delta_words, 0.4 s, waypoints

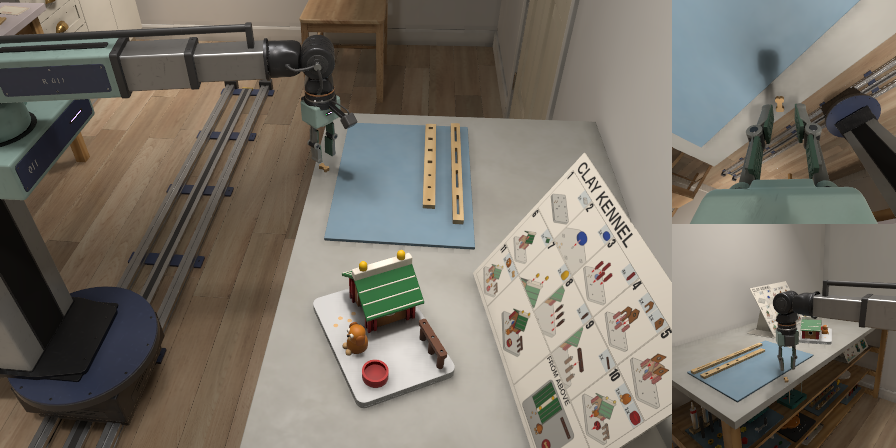R -58 769 1128, 0 100 -1, -73 0 -68, 28. Camera 826, -3 66 75, 100 4 0

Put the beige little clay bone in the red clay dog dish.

R left 1 down 24 away 12 cw 1
